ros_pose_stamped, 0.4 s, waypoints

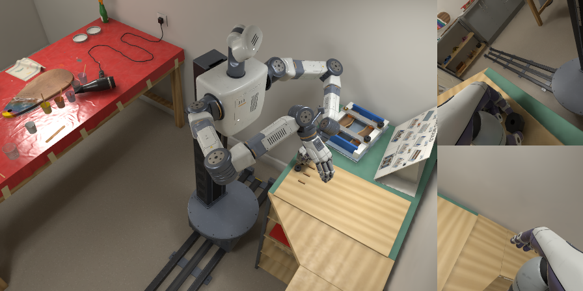R 551 -73 1222, 0 0 -100, 100 0 0, 96, tips 15 -12 123, 21 106 124, 4 106 125, -13 107 122, -28 104 102. L 357 189 871, 0 0 -100, 18 98 0, 16, tips 15 -25 124, 15 -69 125, 7 -43 74, -10 -40 66, -21 -39 59. Base. Camera 934 -936 2296, -49 46 -74, 68 73 1
right_pose: {position: {x: 0.5511, y: -0.0732, z: 1.2220}, orientation: {x: -0.707, y: -0.707, z: 0.000, w: 0.000}}
right_gripper: {position: 0.0960}
right_thumb: {thumb_x: 0.0150, thumb_y: -0.0120, thumb_z: 0.1231}
right_index: {index_x: 0.0211, index_y: 0.1057, index_z: 0.1242}
right_middle: {middle_x: 0.0039, middle_y: 0.1063, middle_z: 0.1253}
right_ring: {ring_x: -0.0125, ring_y: 0.1067, ring_z: 0.1216}
right_little: {little_x: -0.0281, little_y: 0.1044, little_z: 0.1022}
left_pose: {position: {x: 0.3565, y: 0.1893, z: 0.8711}, orientation: {x: 0.092, y: 0.996, z: -0.001, w: 0.002}}
left_gripper: {position: 0.0165}
left_thumb: {thumb_x: 0.0151, thumb_y: -0.0246, thumb_z: 0.1242}
left_index: {index_x: 0.0149, index_y: -0.0687, index_z: 0.1252}
left_middle: {middle_x: 0.0066, middle_y: -0.0433, middle_z: 0.0742}
left_ring: {ring_x: -0.0098, ring_y: -0.0398, ring_z: 0.0664}
left_little: {little_x: -0.0212, little_y: -0.0393, little_z: 0.0595}
base: {forward: 0.0000, left: 0.0000, turn_left: 0.000}

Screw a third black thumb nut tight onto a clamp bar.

left_pose: {position: {x: 0.3572, y: 0.1900, z: 0.8751}, orientation: {x: 0.092, y: 0.996, z: -0.001, w: 0.002}}
left_gripper: {position: 0.0000}
left_thumb: {thumb_x: 0.0161, thumb_y: -0.0329, thumb_z: 0.1222}
left_index: {index_x: 0.0169, index_y: -0.0591, index_z: 0.1233}
left_middle: {middle_x: 0.0066, middle_y: -0.0433, middle_z: 0.0712}
left_ring: {ring_x: -0.0098, ring_y: -0.0398, ring_z: 0.0622}
left_little: {little_x: -0.0203, little_y: -0.0394, little_z: 0.0560}
